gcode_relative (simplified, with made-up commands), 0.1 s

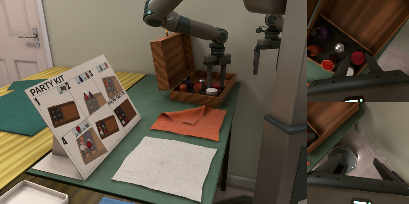R 372 -240 130, 0 0 -100, 0 -100 0, 128. L 429 20 62, 0 0 -100, 1 -100 0, 60. Base. Camera -759 732 558, 88 -28 -39, -31 -95 -3

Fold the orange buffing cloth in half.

T2 G91 G1 X0.0 Y0.0 Z12.0 A0.0 B0.0 C0.0 S68.0
